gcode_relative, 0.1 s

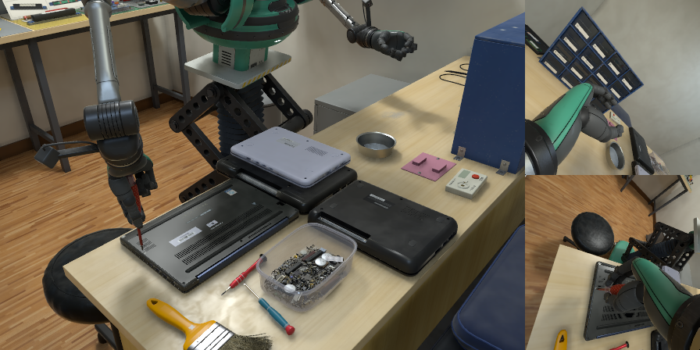R 205 -649 98, 25 -2 -97, -79 57 -22, 10, tips 15 33 124, 24 58 125, 7 57 125, -10 43 56, -22 42 51. L 363 211 207, 37 -93 -2, -93 -36 -3, 42, tips 15 -18 124, 23 -75 126, 6 -75 125, -10 -40 66, -21 -39 60. Base. Camera 765 -1092 584, -47 72 -51, 84 54 -2

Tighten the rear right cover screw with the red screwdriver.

T1 G91 G1 X-0.3 Y-0.4 Z-0.2 A-0.1 B0.0 C11.6 S0.6
T2 G91 G1 X0.0 Y0.0 Z0.0 A0.0 B0.0 C0.0 S42.0
